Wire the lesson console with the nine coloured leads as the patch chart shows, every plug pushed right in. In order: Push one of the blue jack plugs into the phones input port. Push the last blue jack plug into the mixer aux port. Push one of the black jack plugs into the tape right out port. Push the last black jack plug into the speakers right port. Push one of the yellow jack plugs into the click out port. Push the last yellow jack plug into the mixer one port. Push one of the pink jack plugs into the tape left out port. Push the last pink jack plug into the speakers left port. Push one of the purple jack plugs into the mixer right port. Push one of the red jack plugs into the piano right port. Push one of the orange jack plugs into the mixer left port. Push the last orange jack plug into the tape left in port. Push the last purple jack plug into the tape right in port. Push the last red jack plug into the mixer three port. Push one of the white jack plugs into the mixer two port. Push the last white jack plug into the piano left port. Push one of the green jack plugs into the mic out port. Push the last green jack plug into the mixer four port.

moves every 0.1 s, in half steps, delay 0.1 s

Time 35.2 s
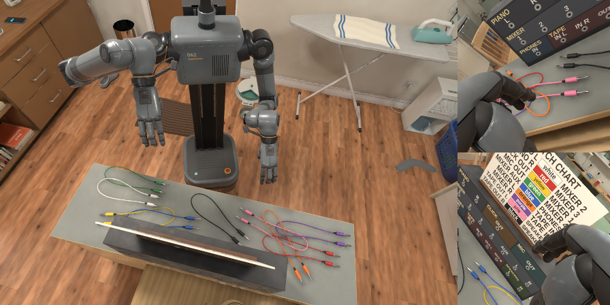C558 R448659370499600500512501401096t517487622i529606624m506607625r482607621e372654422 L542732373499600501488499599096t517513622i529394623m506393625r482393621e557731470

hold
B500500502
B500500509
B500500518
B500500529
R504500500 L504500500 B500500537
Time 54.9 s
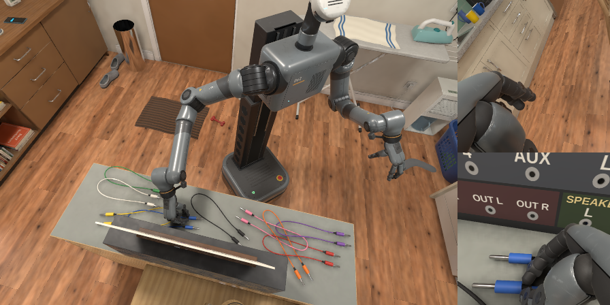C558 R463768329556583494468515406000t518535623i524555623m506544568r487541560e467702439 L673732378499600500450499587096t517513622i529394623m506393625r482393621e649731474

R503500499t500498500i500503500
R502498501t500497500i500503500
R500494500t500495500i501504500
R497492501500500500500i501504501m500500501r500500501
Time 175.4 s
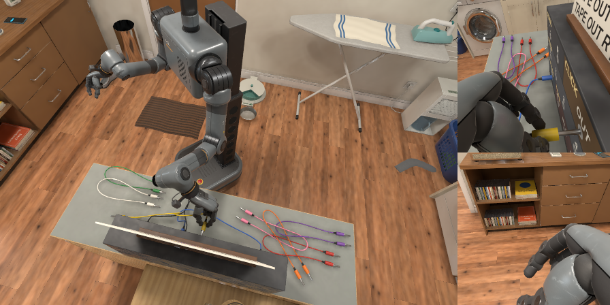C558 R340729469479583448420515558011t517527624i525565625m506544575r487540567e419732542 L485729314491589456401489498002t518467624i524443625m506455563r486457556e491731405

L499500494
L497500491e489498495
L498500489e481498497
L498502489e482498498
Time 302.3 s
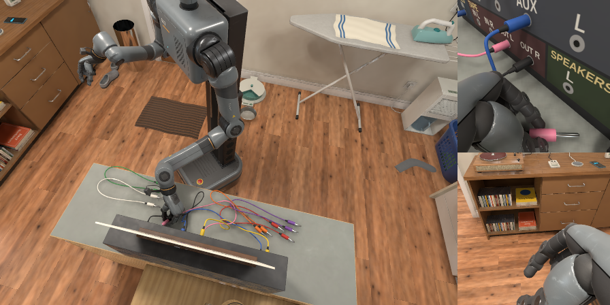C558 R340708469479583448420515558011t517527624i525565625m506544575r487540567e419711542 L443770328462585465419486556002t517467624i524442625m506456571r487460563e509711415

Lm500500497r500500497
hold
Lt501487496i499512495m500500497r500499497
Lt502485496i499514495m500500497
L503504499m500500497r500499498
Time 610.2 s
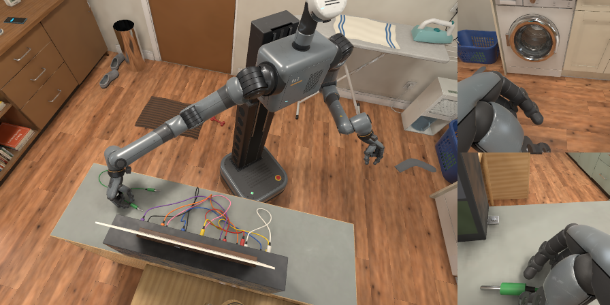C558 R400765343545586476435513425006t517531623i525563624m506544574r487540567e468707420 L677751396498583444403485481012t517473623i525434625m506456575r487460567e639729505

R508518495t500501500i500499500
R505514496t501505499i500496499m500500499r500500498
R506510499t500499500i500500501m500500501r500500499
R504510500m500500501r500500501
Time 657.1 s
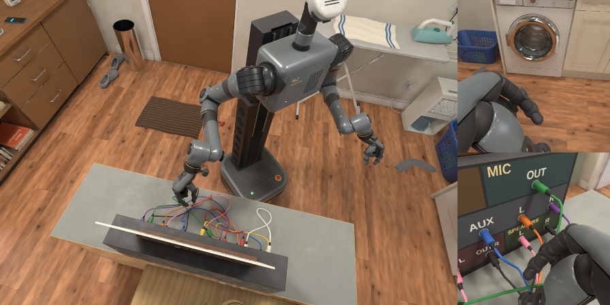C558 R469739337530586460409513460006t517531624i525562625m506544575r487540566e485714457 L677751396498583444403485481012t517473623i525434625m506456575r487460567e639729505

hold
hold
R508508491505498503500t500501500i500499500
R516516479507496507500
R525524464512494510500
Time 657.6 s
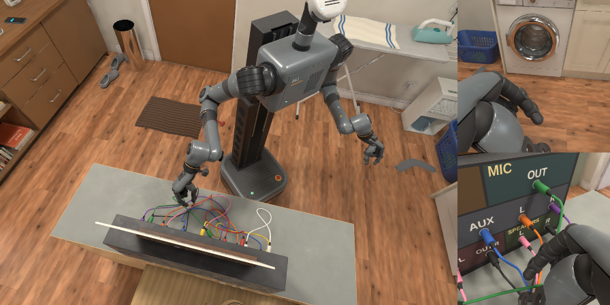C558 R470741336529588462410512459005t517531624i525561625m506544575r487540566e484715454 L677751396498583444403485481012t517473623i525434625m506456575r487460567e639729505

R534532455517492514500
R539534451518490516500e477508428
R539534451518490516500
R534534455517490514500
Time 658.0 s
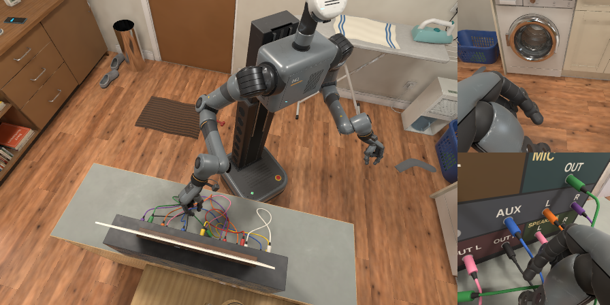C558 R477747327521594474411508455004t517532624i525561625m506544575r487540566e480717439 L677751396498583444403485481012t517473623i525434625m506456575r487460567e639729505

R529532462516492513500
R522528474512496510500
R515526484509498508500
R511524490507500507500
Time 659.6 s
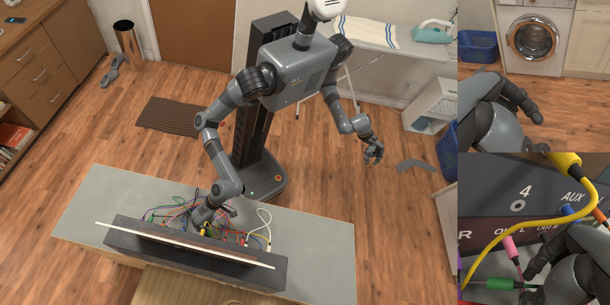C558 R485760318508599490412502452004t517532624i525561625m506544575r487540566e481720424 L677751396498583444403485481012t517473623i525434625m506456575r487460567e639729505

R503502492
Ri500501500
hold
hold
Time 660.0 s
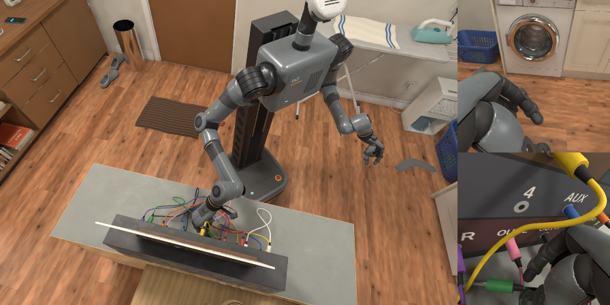C558 R485760317508599490412502452003t517532624i525559625m506544575r487540566e482721423 L677751396498583444403485481012t517473623i525434625m506456575r487460567e639729505

R499500502i500502500e493494500
R497496505
R494494506i500503501
R493496507
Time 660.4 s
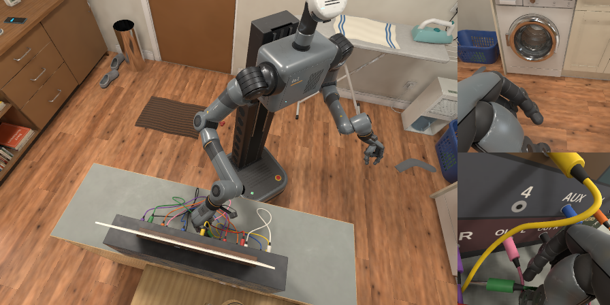C558 R484759318508599490412502452003t517532624i525561625m506544575r487540566e481720424 L677751396498583444403485481012t517473623i525434625m506456575r487460567e638729505

R496498507502500501500i500500501
Ri500499500
hold
Ri500499499
Rt500501500i500498500
R500502500i500499500
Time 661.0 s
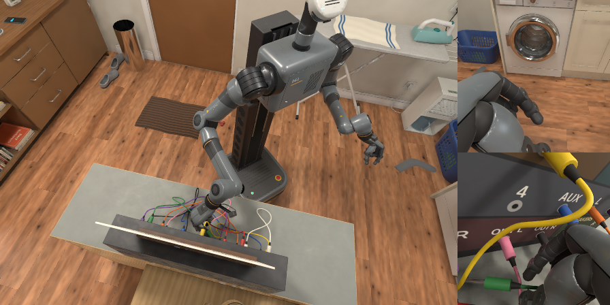C558 R484759318507599491412502452003t517532624i525560625m506544575r487540566e480719424 L678751396498583444403485481012t517473623i525434625m506456575r487460567e638729505

R501504498t500503500i500497500
Rt500505500i500494500
Rt500506500
Rt500506500i499494500
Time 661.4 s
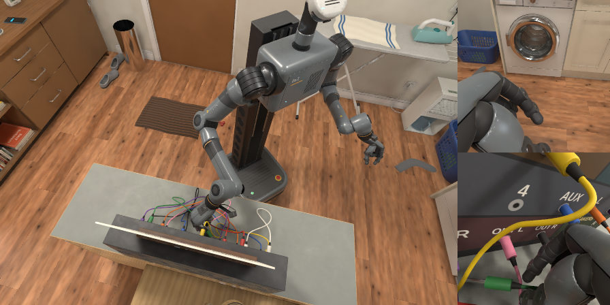C558 R484760318507599491412502452000t517535624i524557626m506544575r487540566e480719424 L678751396498583444403485481012t517473623i525434625m506456575r487460567e638729505

Rt500506500i499493499
Rt500506499i499492498
Rt500508499
Rt500506498
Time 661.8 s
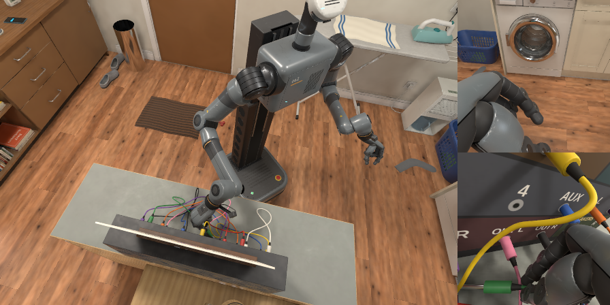C558 R484760318507599491412502452000t517538625i524553626m506544575r487540566e480719424 L677751396498583444403485481012t517473623i525434625m506456575r487460567e638729505

Rt501510497i499489496m500500498r500500499
Rt501514495i499485494m500500497r500500497
Rt501515495i499485494m500500497
Rm500500497r500500497
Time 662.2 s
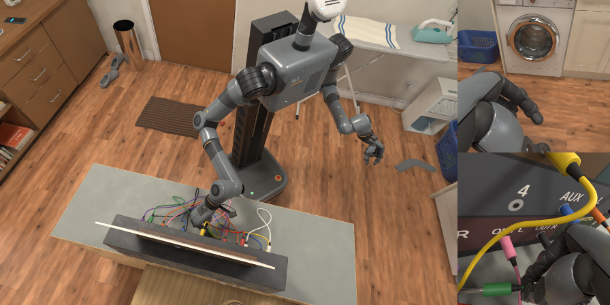C558 R484760318507599491412502452000t517539624i524552625m506544573r487540564e480719424 L677751396498583444403485481012t517473623i525434625m506456575r487460567e639729505

Rt501511497i499489496m500500497r500500497
Rt500508498i499491497m500500497r500500497
Rm500500497
Rm500500497r500501499
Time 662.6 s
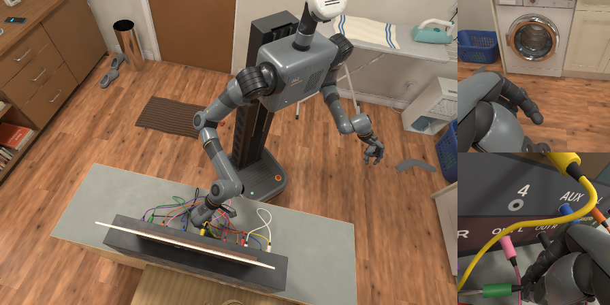C558 R484760318507599491412502452000t517539625i524552625m506544569r487540561e481719424 L677751396498583444403485481012t517473623i525434625m506456575r487460567e639729505

Rm500500499
hold
Rr500501500
hold
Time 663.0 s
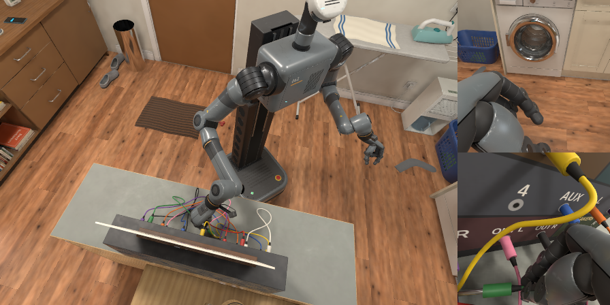C558 R484760318507599491412502452000t517539625i524552625m506544567r487541560e481719424 L677751396498583444403485481012t517473623i525434625m506456575r487460567e638729505

R499500502
R498498503
R497496505
R495494508
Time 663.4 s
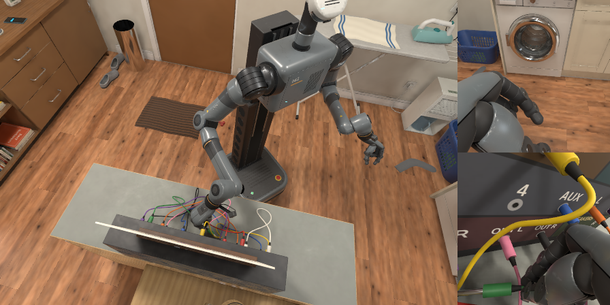C558 R484759319507599491412502452000t517539625i524552625m506544567r487542560e480719425 L677751396498583444403485481012t517473623i525434625m506456575r487460567e638729505

R492492512
R491490513
R492490512
R494492510
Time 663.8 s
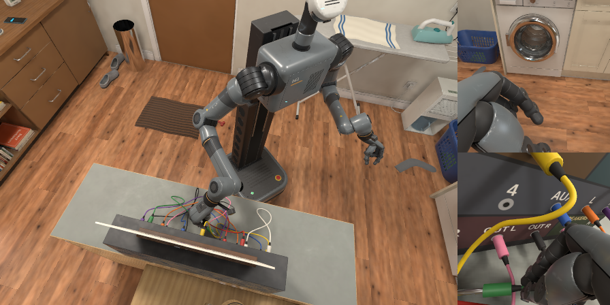C558 R482758321507599491412502452000t517539625i524552625m506544567r487542560e480719427 L677751396498583444403485481012t517473623i525434625m506456575r487460567e638729505

R496494507
hold
hold
hold
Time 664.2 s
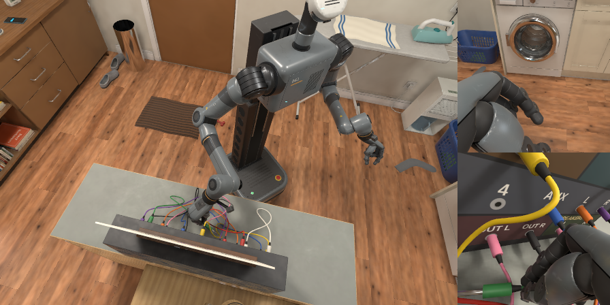C558 R481757322508599491412502452000t517539625i524552625m506544567r487542560e479718428 L678751396498583444403485481012t517473623i525434625m506456575r487460567e638729505

hold
hold
R498494503497502498500
R494490510493504493500
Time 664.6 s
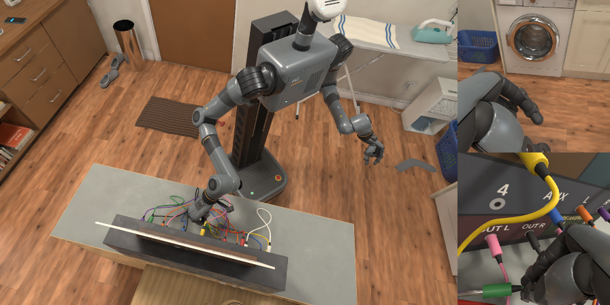C558 R481757322508599491412502452000t517539625i524552625m506544567r487542560e479718429 L677751396498583444403485481012t517473623i525434625m506456575r487460567e638729505

R489484517489506491500
R489478521486506489500
R489476521484508487500
R489478524484510487500
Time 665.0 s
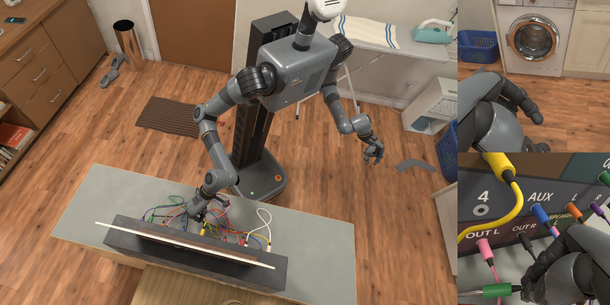C558 R479753325515597482411505455000t517539625i524552625m506544567r487542560e481718437 L677751396498583444403485481012t517473623i525434625m506456575r487460567e639729505

R492480523483516486500e513500542
R494482520480520487500
R497484519479524489500
R498484522479528489500
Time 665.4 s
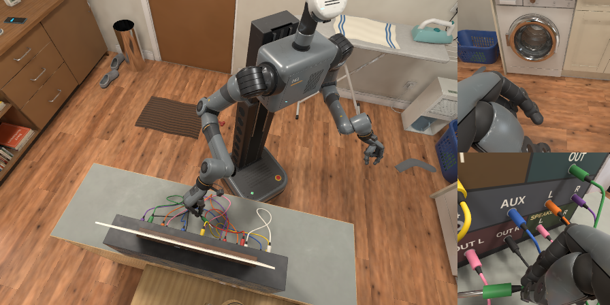C558 R478749329521593469407509464000t517539625i524552625m506544567r487542560e483719444 L677751396498583444403485481012t517473623i525434625m506456575r487460567e639729505

R499484521479528489500
R500484519479528489500e527502532
R499488516482524491500e510494525
R500492512487516494500e503492518
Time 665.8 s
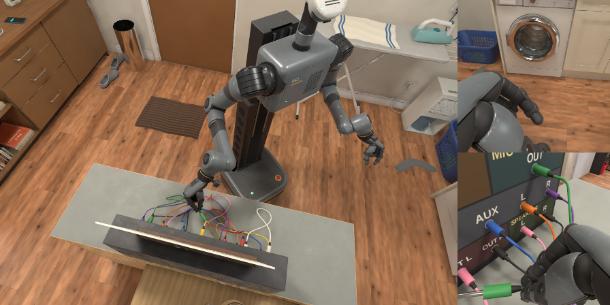C558 R478745333520583449402514484000t517539625i524552625m506544567r487542560e491720452 L678751396498583444403485481012t517473623i525434625m506456575r487460567e639729505

hold
R499498502498502499500
hold
hold
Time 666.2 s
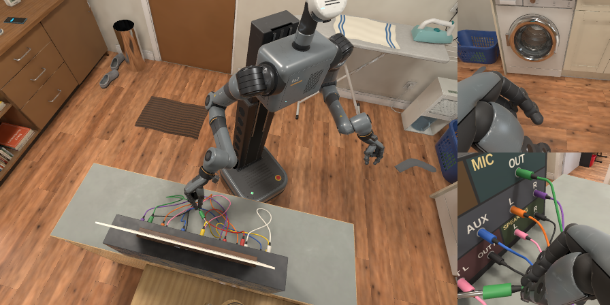C558 R478744334519581444402515489000t517539625i524552625m506544567r487542560e492720454 L677751396498583444403485481012t517473623i525434625m506456575r487460567e638729505

R504500498503508499500e496504488
R510500495504516500500e495508475
R515498491504526500500e505520458
R518498490506534502500e519532445
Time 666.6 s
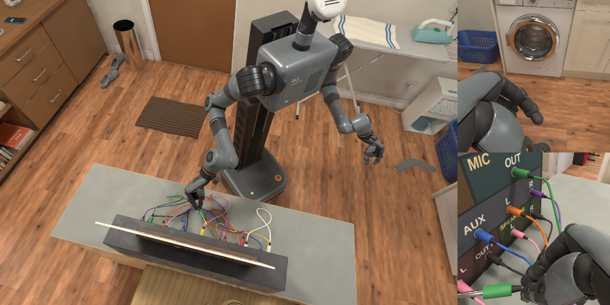C558 R479744334515582444401516497000t517539625i524552625m506544567r487542560e492722449 L677751396498583444403485481012t517473623i525434625m506456575r487460567e638729505

R521498490506536502500e527534436
R520498487506536502500t500510497i499490497e530532431
R520500487506536502500t500509497i499491497m500500499r500500499e531528430
R521500485508536503500e532522428
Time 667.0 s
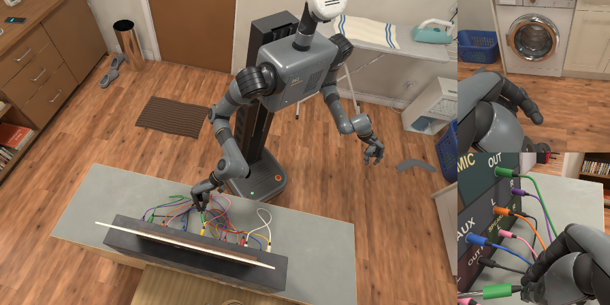C558 R482744331499584446404514524000t517540625i524552625m506544567r487542560e498729435 L678751396498583444403485481012t517473623i525434625m506456575r487460567e639729505

R522500484506536506500e531516430
R525502480503532507500
R527502477502530508500m500500501r500500501
R524502477501530510500e545510441
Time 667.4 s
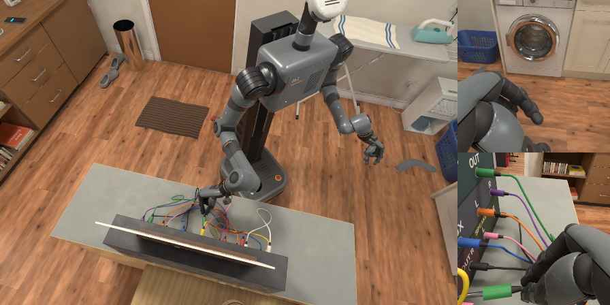C558 R486744327483586451413510548000t517539625i524552625m506544567r487542559e505732421 L677751396498583444403485481012t517473623i525434625m506456575r487460567e638729505

R519502481500524507500e551510454
R516502486500516504500e547508468
R509500494501508503500e527504484
R503500499
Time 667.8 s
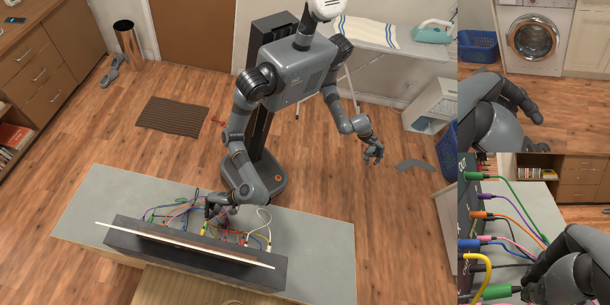C558 R490744324471585455421505561000t517539625i524552625m506544567r487542560e514733413 L678751396498583444403485481012t517473623i525434625m506456575r487460567e638729505

hold
hold
hold
hold
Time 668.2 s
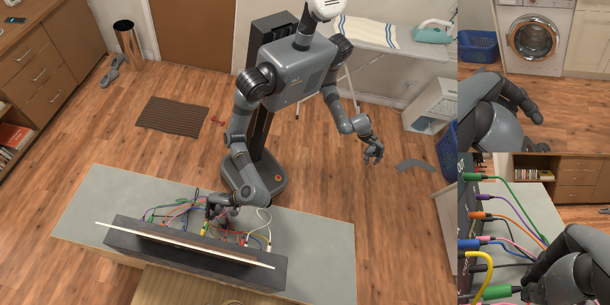C558 R490744324471585456421505561000t517539625i524552625m506544567r487542560e514733413 L677751396498583444403485481012t517473623i525434625m506456575r487460567e639729505

R498500496499500502500
R497500491497502501500
R496498488497502501500
R495498485497502501500
R496500483
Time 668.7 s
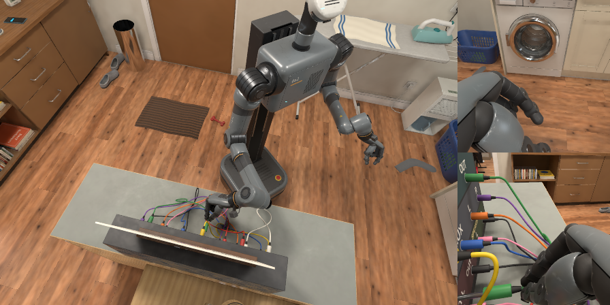C558 R489744322470584455422505562000t517539625i524552625m506544567r487542560e514733411 L677751396498583444403485481012t517473623i525434625m506456575r487460567e639729505

R497500486
R498498492
R497500493
R499500494
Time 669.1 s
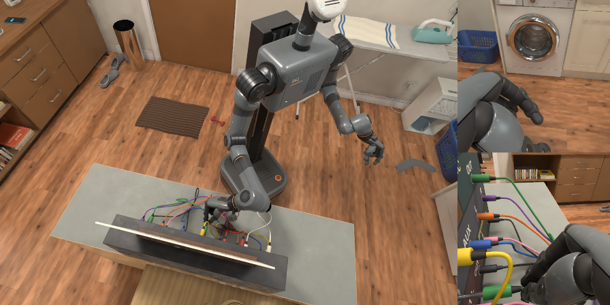C558 R489744319470584454422506562000t517539625i524552625m506544567r487542560e514733409 L677751396498583444403485481012t517473623i525434625m506456575r487460567e639729505

hold
hold
hold
R499500497
R497500493
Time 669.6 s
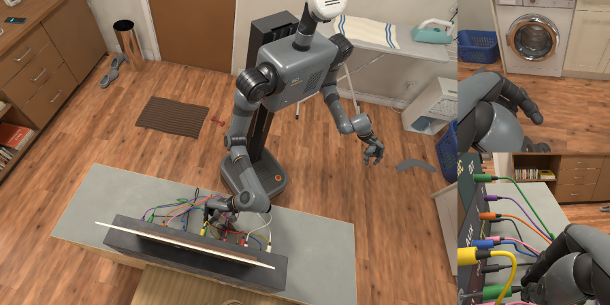C558 R489744319470584454422506562000t517539625i524552625m506544567r487542560e514733409 L677751396498583444403485481012t517473623i525434625m506456575r487460567e639729505

R497498491
R499498490
R499500494
hold
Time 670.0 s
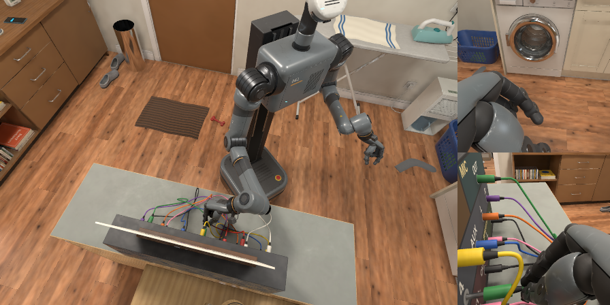C558 R488744317469584454422506563000t516539624i524552625m506544567r487542560e514732407 L677751396498583444403485481012t517473623i525434625m506456575r487460567e639729505

Rt501510497i499490496m500500499r500500499
Rt502512497i499489496m500500498r500500498
Rt502514496i499486495r500501498
R500502496t502517494i498483493m500501498r500501498
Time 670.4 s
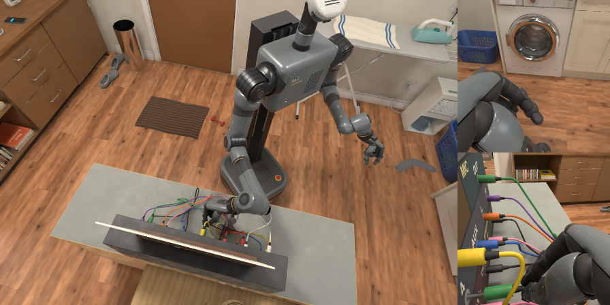C558 R488744317469584454422506563000t516540625i524552625m506544566r487542559e514732407 L677751396498583444403485481012t517473623i525434625m506456575r487460567e639729505

R499502494t502518493i498482492m500501498
Rt502515495i499485494
R500500493t501510497i499490496m500500501r500500501
Rm500499503r500499502
